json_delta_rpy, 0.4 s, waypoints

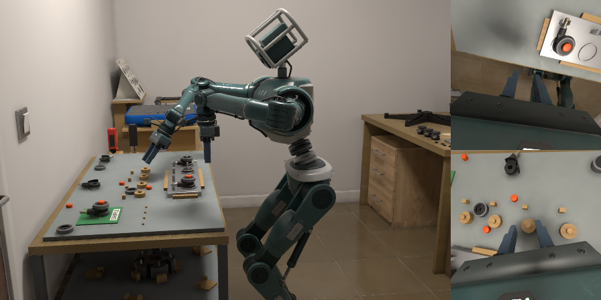R 591 18 98, 57 20 -80, 33 -95 0, 38. L 360 310 172, -1 -1 -100, 0 -100 1, 31. Base. Camera 448 1873 585, -9 -97 -24, -99 10 -2

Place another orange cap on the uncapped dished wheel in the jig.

{"right": {"position": {"x": 76.4, "y": 50.5, "z": -25.7}, "rotation": {"roll": 1.5, "pitch": -3.5, "yaw": 9.0}}, "left": {"position": {"x": 0.0, "y": 0.5, "z": 0.4}, "rotation": {"roll": -0.1, "pitch": 0.0, "yaw": 0.0}}}
